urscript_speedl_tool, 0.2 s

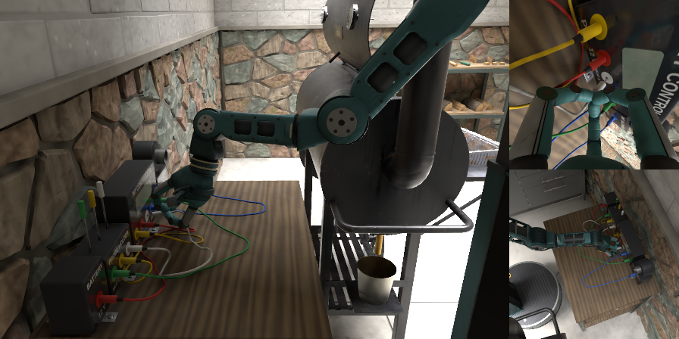R -211 425 806, -65 71 27, -40 -62 68, 0, tips 0 -10 139, 4 2 136, -9 5 139. Base. Camera 1354, -1 37 93, 100 2 0

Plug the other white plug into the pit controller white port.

speedl(in_tool([0.007, 0.004, 0.007, 0.00, 0.00, 0.00]), a=5)
rq_move(229)
set_thumb([0.000, 0.000, 0.000])
set_index([0.000, 0.000, 0.000])
set_middle([0.000, 0.000, 0.000])
set_base([0.000, 0.000, 0.00])
